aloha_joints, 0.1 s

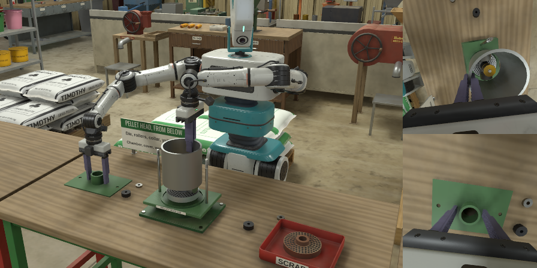R joints 80 50 -98 64 91 -73 10, 544 -418 23, 0 0 -100, -6 100 0, 76. L joints 108 9 -101 76 109 -87 -22, 491 8 231, 0 -1 -100, 100 6 0, 7. Torso joints 383. Base. Camera 1768 793 879, -80 -47 -37, -50 87 -1
[1.882, 0.163, -1.755, 1.328, 1.906, -1.518, -0.385, 0.05, 1.400, 0.878, -1.714, 1.116, 1.591, -1.276, 0.180, 0.60, 0.383, 0.000, 0.000, 0.000]

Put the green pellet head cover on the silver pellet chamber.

[1.839, 0.175, -1.782, 1.380, 1.848, -1.453, -0.349, 0.00, 1.401, 0.884, -1.715, 1.124, 1.589, -1.273, 0.183, 0.60, 0.383, 0.000, 0.000, 0.000]
